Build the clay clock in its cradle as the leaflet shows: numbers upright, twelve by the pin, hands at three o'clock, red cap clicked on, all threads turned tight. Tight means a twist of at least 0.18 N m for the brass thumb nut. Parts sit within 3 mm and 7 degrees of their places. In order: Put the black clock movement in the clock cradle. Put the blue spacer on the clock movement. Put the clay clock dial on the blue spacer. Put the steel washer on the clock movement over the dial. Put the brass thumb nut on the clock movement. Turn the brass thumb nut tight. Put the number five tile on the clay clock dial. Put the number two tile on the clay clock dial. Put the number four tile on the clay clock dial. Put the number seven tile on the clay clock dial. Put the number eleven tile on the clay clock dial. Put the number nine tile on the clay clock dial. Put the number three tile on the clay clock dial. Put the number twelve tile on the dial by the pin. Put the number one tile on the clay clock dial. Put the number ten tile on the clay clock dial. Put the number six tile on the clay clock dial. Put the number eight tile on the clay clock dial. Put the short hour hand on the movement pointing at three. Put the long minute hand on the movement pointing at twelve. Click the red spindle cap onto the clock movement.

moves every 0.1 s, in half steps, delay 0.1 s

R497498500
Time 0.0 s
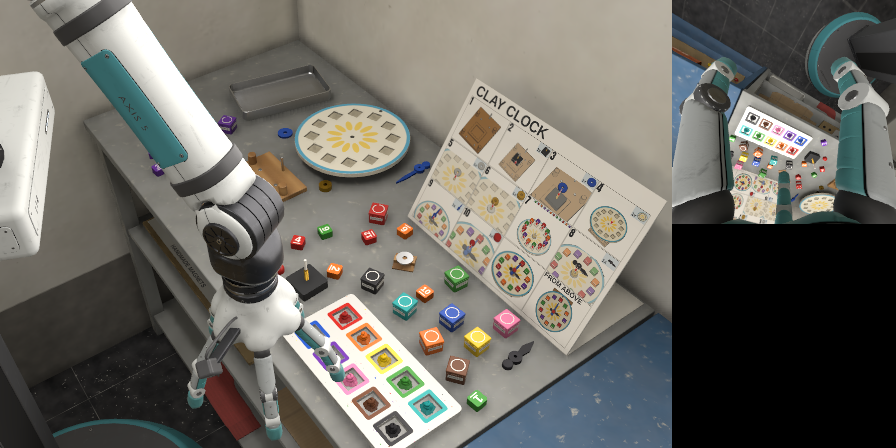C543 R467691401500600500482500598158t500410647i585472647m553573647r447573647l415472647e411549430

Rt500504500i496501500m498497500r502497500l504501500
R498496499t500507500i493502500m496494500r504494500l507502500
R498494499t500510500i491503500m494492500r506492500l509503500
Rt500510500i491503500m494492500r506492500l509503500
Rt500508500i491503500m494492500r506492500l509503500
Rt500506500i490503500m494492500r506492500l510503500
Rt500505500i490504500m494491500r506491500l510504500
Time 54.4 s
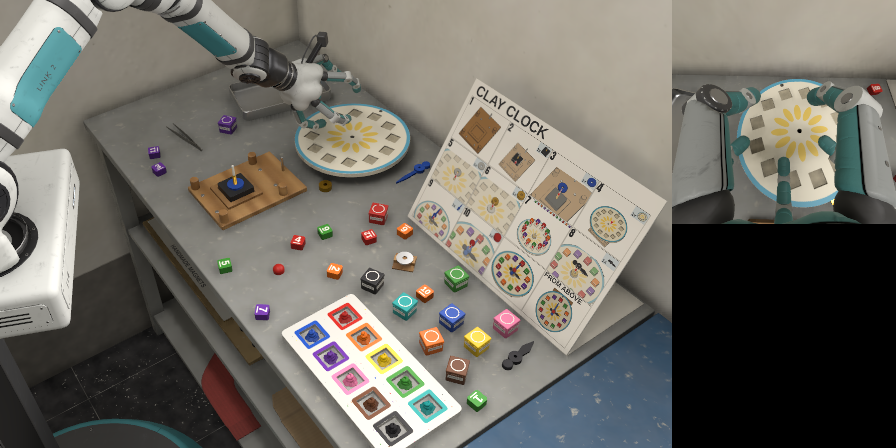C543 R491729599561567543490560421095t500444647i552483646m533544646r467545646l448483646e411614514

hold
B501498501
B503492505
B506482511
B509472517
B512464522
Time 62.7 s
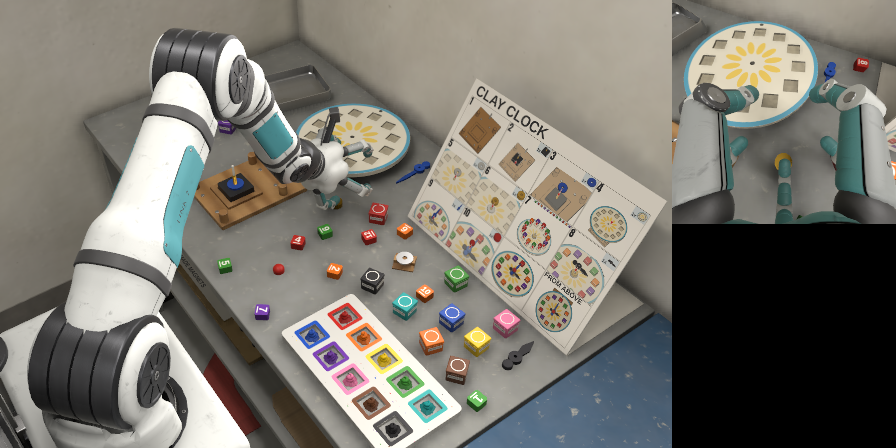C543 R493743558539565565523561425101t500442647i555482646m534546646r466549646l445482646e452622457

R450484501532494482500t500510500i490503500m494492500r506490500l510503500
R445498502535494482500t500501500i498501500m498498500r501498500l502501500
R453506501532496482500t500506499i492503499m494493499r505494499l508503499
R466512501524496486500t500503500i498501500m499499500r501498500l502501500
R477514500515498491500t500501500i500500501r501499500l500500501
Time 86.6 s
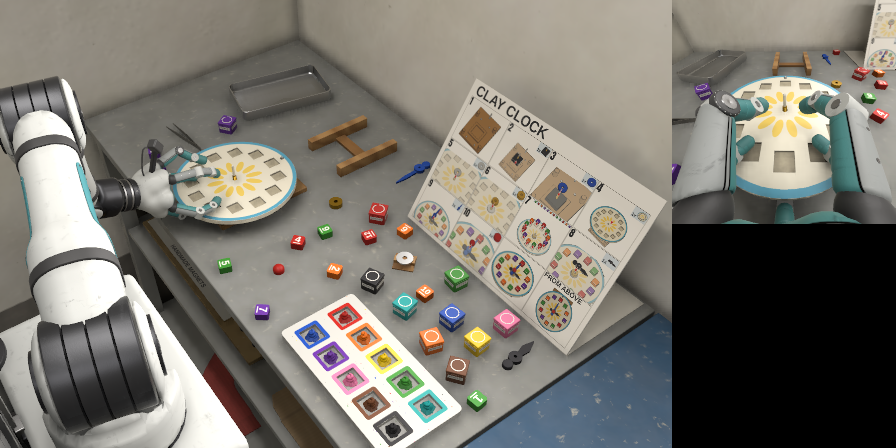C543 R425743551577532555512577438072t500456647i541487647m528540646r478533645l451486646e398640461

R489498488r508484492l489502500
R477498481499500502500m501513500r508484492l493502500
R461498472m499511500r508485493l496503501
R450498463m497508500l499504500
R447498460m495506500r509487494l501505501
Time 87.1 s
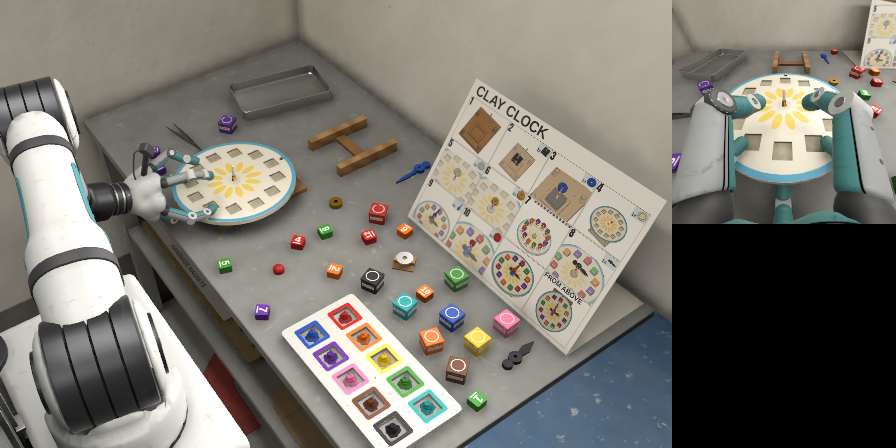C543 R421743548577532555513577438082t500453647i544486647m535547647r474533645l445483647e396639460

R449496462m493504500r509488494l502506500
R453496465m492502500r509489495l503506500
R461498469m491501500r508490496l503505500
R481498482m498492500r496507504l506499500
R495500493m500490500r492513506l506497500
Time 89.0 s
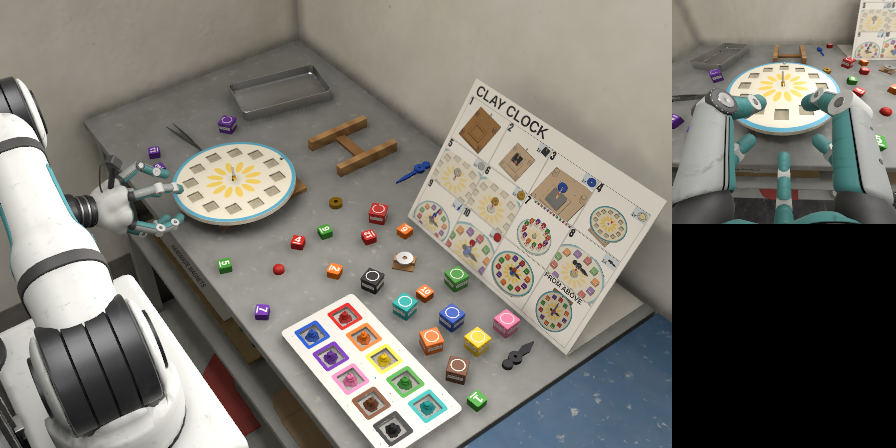C543 R408741538577534554511577437074t500455647i543486647m526537647r474536647l457486647e388636455

R573476479490528513500t500510500i490503500m494491500r507491500l511503500
R605480481488536518500t500505500i495502500m496495500r504495500l506502500
R616482480487540520500t500505500i495502500m496495500r503495500l506502500
R621484473487544523500t500502500i497501499m498497499r502497499l504501499
R619486469489546527500t500506498i492503497m495493497r505493497l509503497
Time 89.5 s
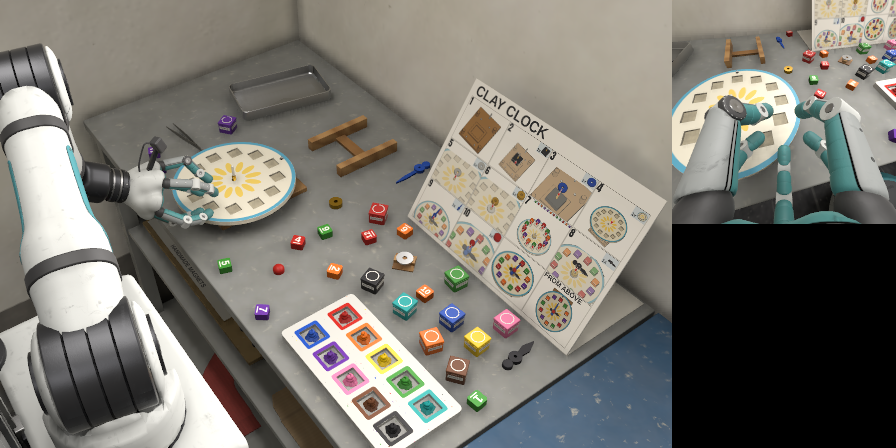C543 R431736532583549526481569431050t500467647i532490647m519527647r481526647l469490647e399625456

R614488466490546528500t500502500i498501500m499499500r501499500l502501500
R611490463494546531500t500502499i498501499m498497499r502498499l503501499
R610494462497546533500t500499501i502499501m501502501r499502501l498499501
R607496462500546536500t500500501i501499501m501501501
R604502463504548537500
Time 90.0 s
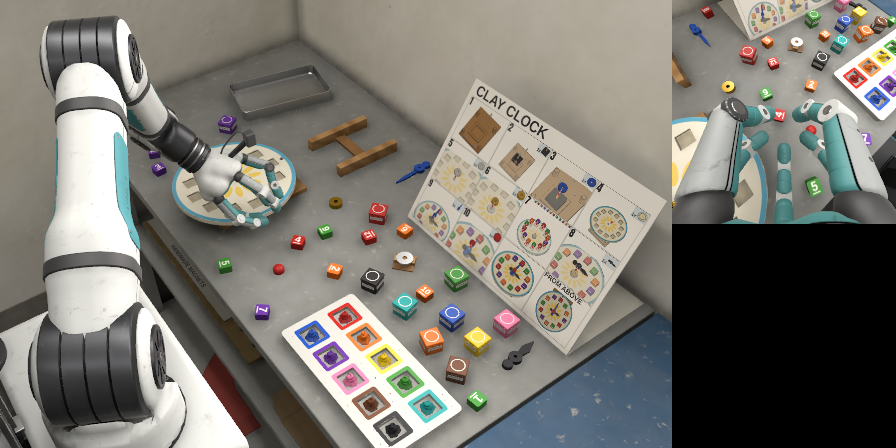C543 R461735521568572489435553445043t500469646i528491646m517524646r483523646l473491646e421617457

R603506464507548536500
R605510468513548538500
R606514472519550538500
R610516475523550536500
R611518479528548532500
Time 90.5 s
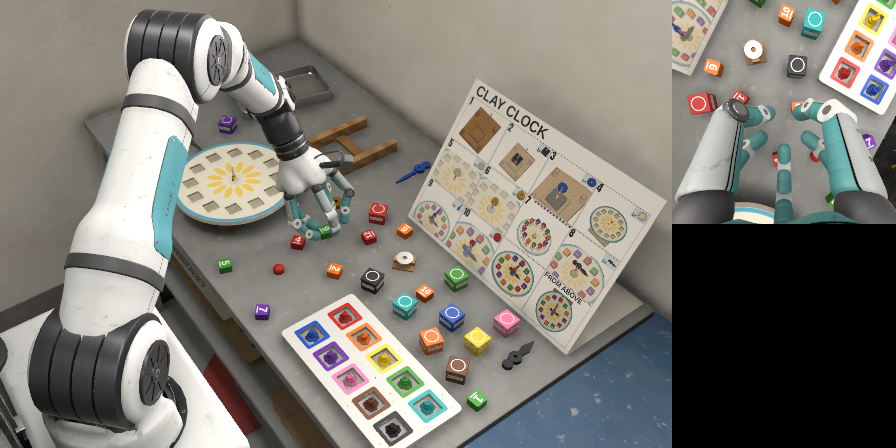C543 R488738513530592475405527487044t500470647i529490647m518525647r483524646l472490647e447614454

R607516481530544526500
R598512483528538520500
R582508486524530514500
R568504488520524511500
R553502488515518507500
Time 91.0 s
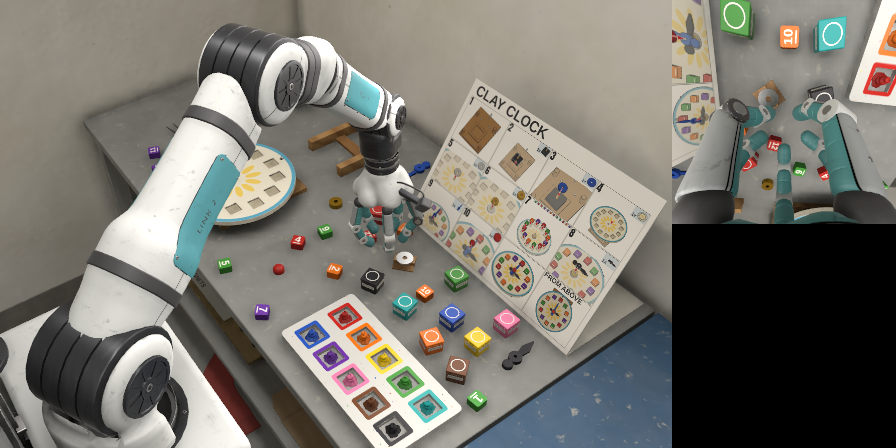C543 R514743510504600493403505525044t500470647i529490647m518525647r483524646l472490647e468616446

R539502490512514504500
R521500493
R507498495502502501500
hold
hold
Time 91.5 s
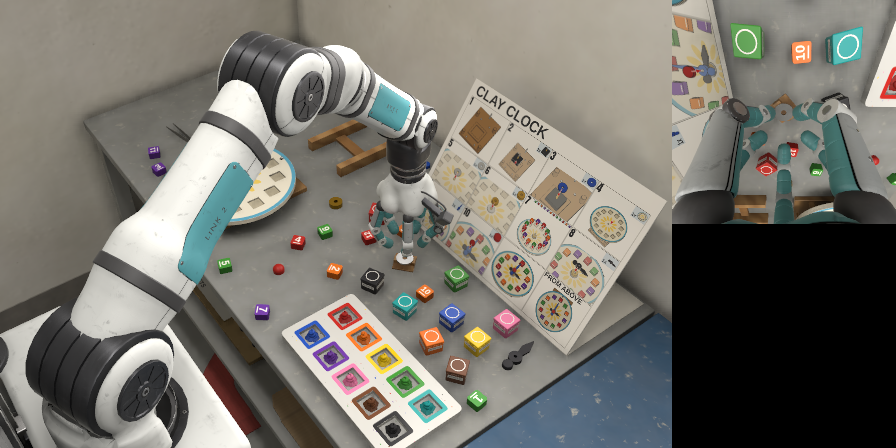C543 R521743509500600500406500534044t500470647i529490647m518525647r483524646l472490647e474617443

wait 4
R498498499
R497498498
hold
hold
hold
R497514498501494498500
R497530498503490500500
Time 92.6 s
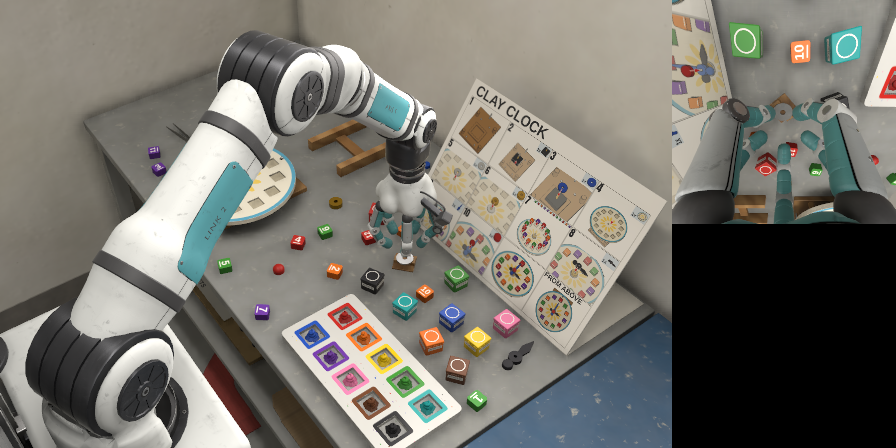C543 R520744509500600500406500533044t500470647i529490647m518525647r483524646l472490647e474617443

R497542498502490501500
R498542499500494500500
R500538497
R500528497
R500512497
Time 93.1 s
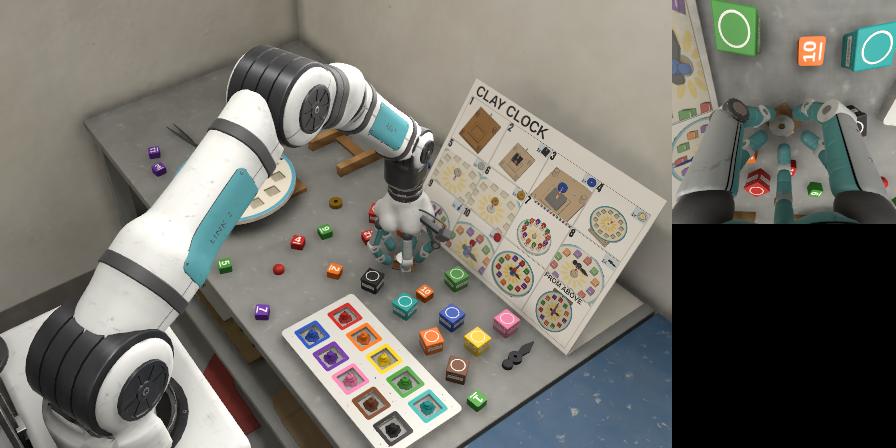C543 R520754509500600500404500528044t500470647i529490647m518525647r483524646l472490647e476623446

hold
hold
Rt500503500i498501500m498498500r501499500l501501500
Rt500506500i495502500m497496500r503496500l505502500
Rt500506500m497495500
Rt500506500i495502500m497495500r503496500l505502500
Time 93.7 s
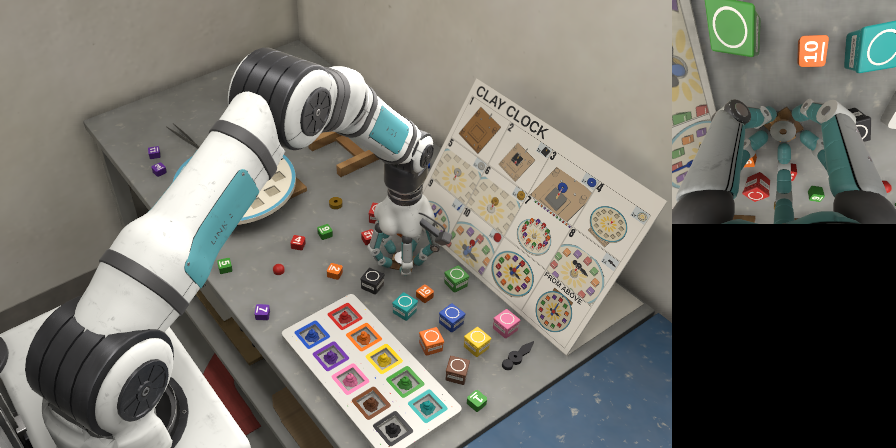C543 R520756509500600500404500528040t500473647i527491647m517523647r484523647l473491647e476624446

Rt500506500i495502500m496495500r503496500l505502500
Rt500506500i495502500m496495500r503496500l505502500
Rt500501499i495502500m499499499r500499500l505502500
Ri495502500l501500500
Ri494502500r500500499
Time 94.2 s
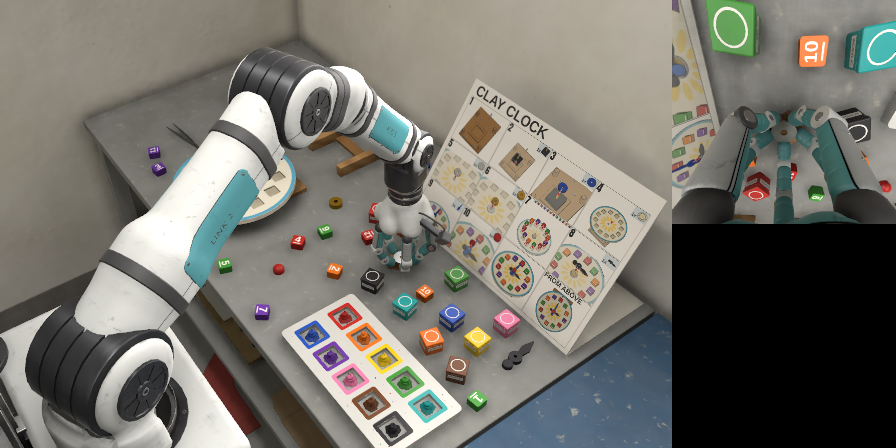C543 R520755509500600500404500528029t500478648i520494647m514518648r486519647l479493647e476624446

Rt500506498i496501497m495494497r504495497l506502497
Rt500509497i493502495m493490495r507491495l512504494
Rt500506498i495501496m494493497r506492497l510503496
Rr505493497l509503496
hold
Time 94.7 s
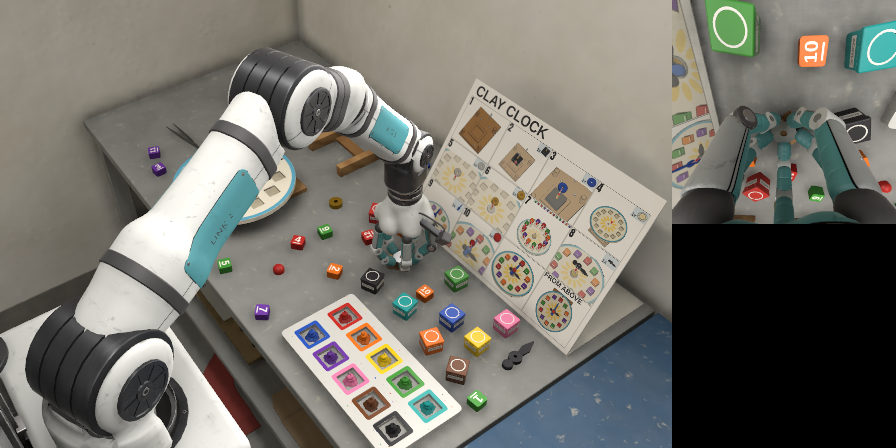C543 R520755509500600500404500528027t500480647i518494646m513517647r487519647l480494647e476624446

hold
Rt500503499i497501499m497497498r502496498l504502498
Rt500501500i500501500m500500499r500499500l501500500
Rt500499500i501500500m500501500r500501500l499500500
Rm500501500r500501500
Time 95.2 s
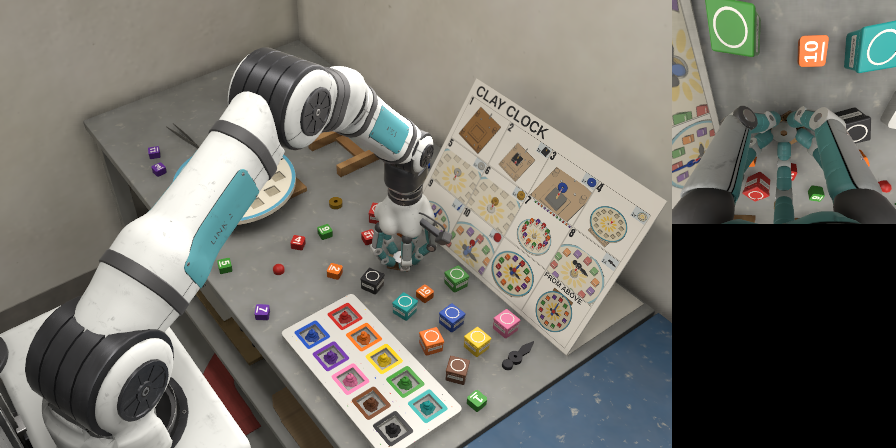C543 R520755509500600500404500528029t500479647i519494647m514518647r486519647l479493648e476624446

Rt500499499i501499499m500501500r500501499l499500499
Rt500499500i501499500m501501500r499501500
Rt500494500i505498500m503504500r497504500l495498500
Rt500492500i508497501m504506500r495506500l493497500
hold
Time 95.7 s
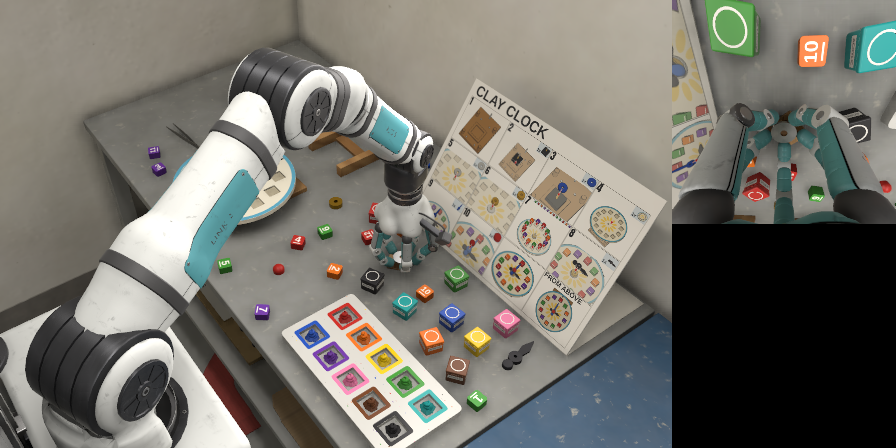C543 R520756509500600500404500528037t500475647i522493646m516521647r484522647l476492647e476624446

Ri505498500m501503500r498502500
hold
Rr501499500
hold
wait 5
R500482497
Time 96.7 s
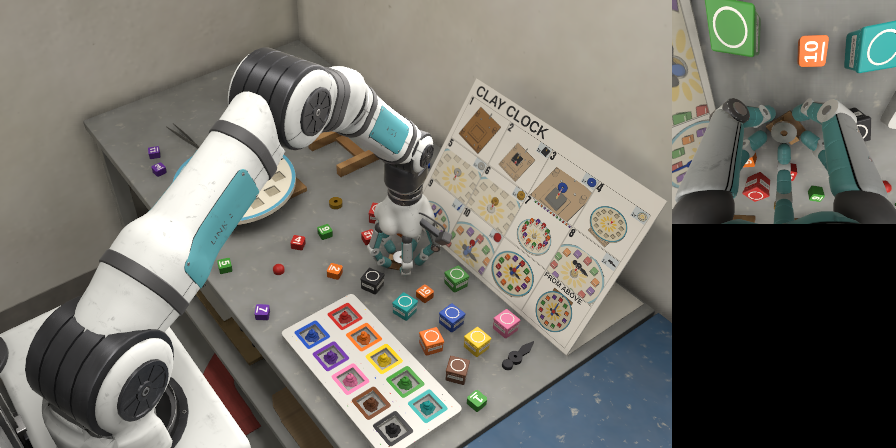C543 R520755509500600500404500528045t500470647i529490646m518525647r482525647l471490647e476624446

R498464499
R498452499
R496452499
R494460501
R493468502
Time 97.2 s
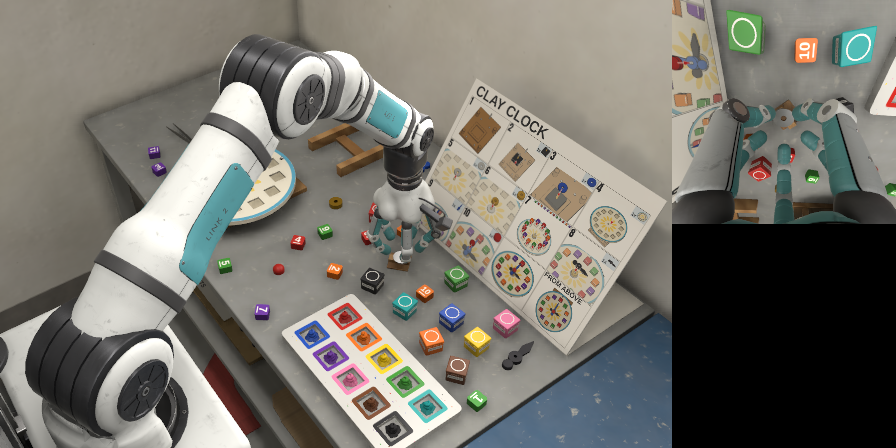C543 R519746509500600500404500528045t500470647i529490646m518525647r482525647l471490647e474619444

R496482499
hold
hold
hold
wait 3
R498514499500504500500
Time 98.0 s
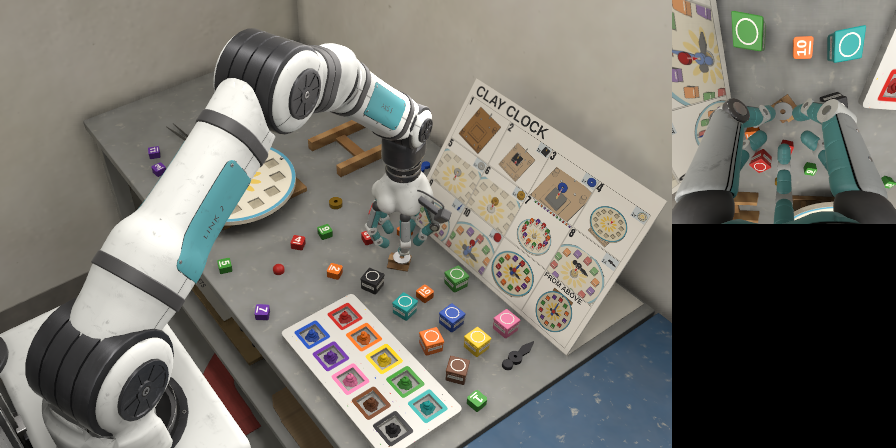C543 R519743509500600500404500528045t500470647i529490646m518525647r482525647l471490647e473617444

R498532499500510500500
R498542499500510500500
R500542497500506500500
R500536497
R500528497
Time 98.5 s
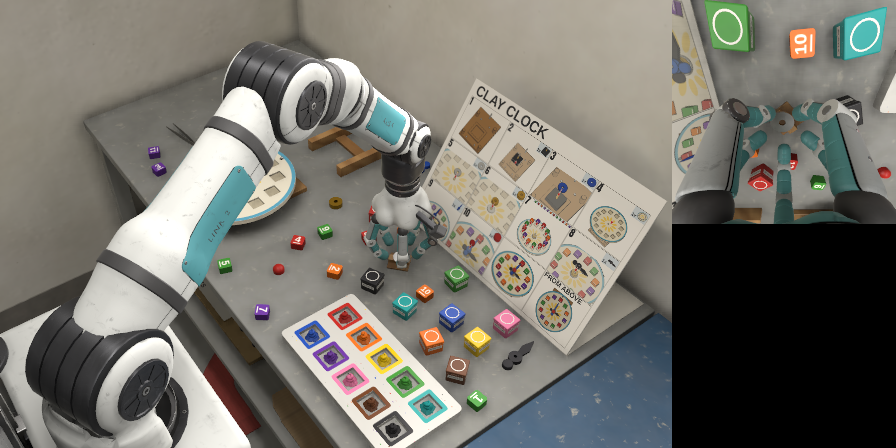C543 R519753510500600500406500533045t500470647i529490646m518525647r482525647l471490647e475622446

R500514497
hold
hold
Rt500502500i499501501m499498500r501498500l502501500
Rt500506500i496502501m497495500r503495500l506502500
Ri495502500
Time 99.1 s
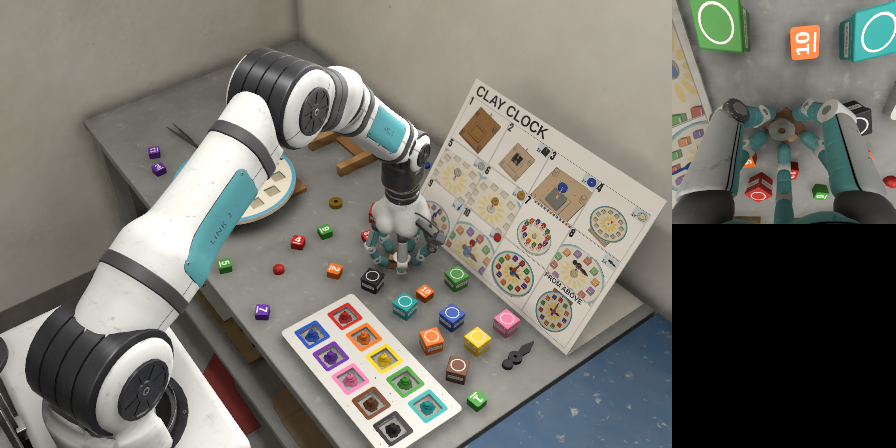C543 R519756509500600500406500533044t500470647i529490647m518525647r482524647l471490647e476625447

Rt500506500i494502500m496495500r503495500l506502500
Rt500500499i494502499m499499499r501499499l506502499
Ri494502500l506502500
Ri494502500l506502500
Rt500504499i498500499m497496498r503496498l502501499
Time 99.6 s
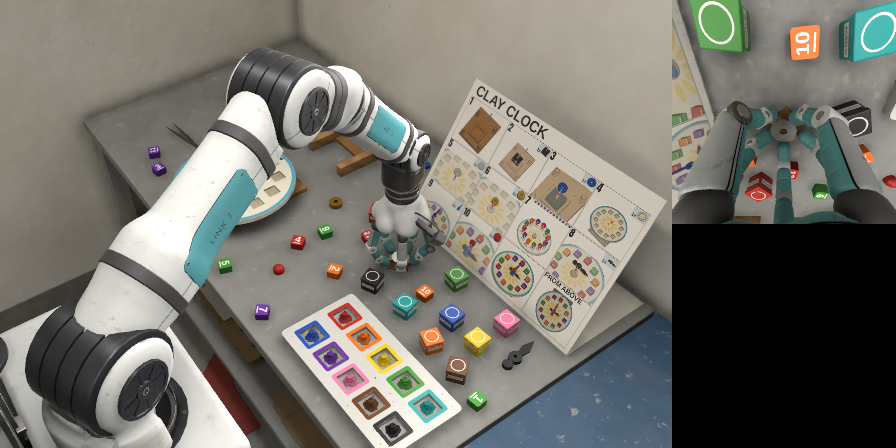C543 R519756509500600500406500533039t500473647i522493647m516522648r483523648l479493647e476625447

Rt500507498i493502496m494492497r506492497l506502496
Rt500508497i490502494m493490495r507491496l509502494
hold
Ri491503496m495494497l509503496
Ri492504496r504495497
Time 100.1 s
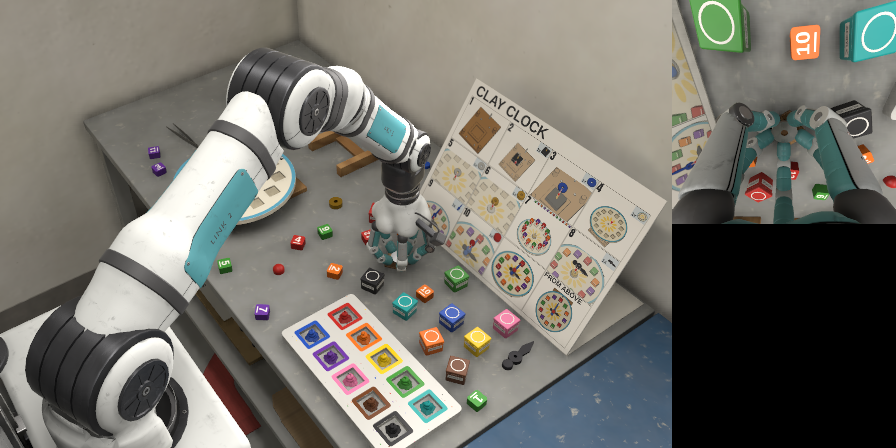C543 R519756510500600500406500533028t500478645i519493646m513517645r487518646l481494646e476625447

Rt500503499
Rm495495497
R498494499i491504495l508504495
R498474499
R498450499
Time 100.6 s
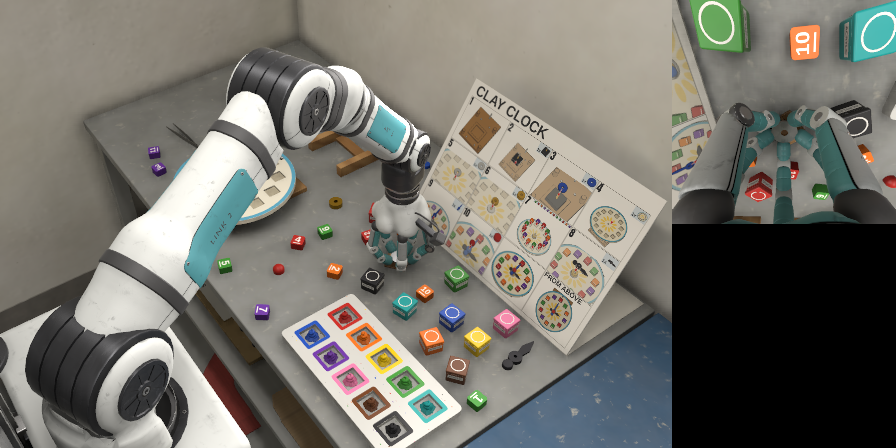C543 R519756510500600500406500533028t500478645i520494646m513518646r487518645l481494646e475625447

R493422502i492503496m496494497r504494497l508503496
R480406509
R448416530
R417440549
R399468563l508504496
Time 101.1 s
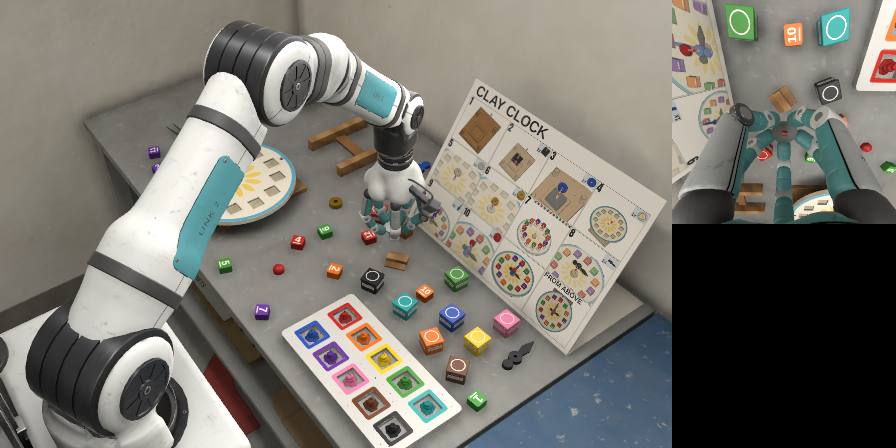C543 R513737513500600500406500533028t500478645i519494646m513518646r487518646l481494646e469613444

R394488566i492504496
R392498565
R391498566t500502499
R391498566m497494497
R391498566
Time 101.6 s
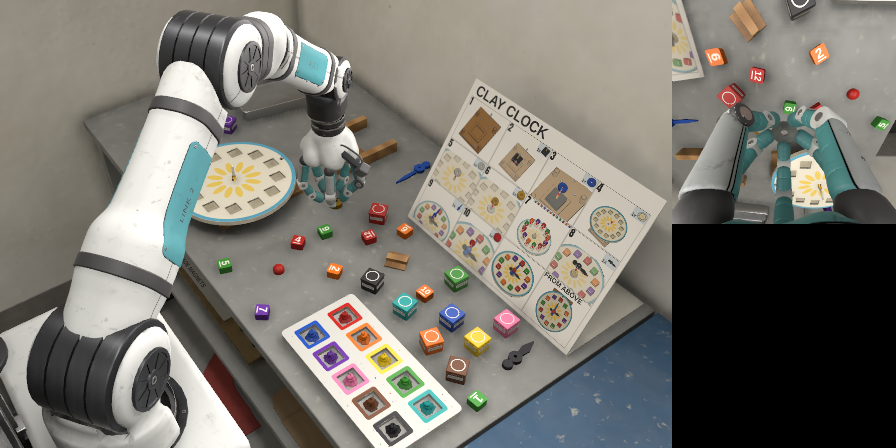C543 R485733531500600499406500533028t500478645i520494646m513518646r487518646l481494646e455614451

R392498565
R392498565
R397498561
R407496556
R419496548
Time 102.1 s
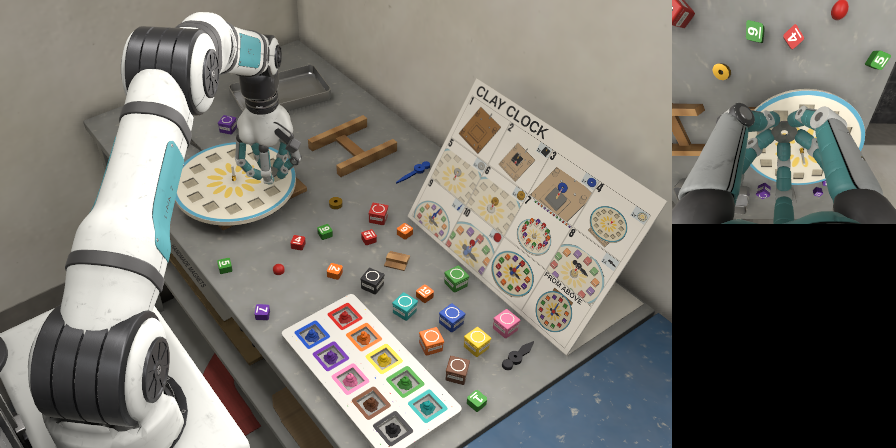C543 R456733549500600499406500533028t500478645i520494646m513518646r487518646l481494646e442623460

R430498539
R447498532
R461498523
R478498511
hold
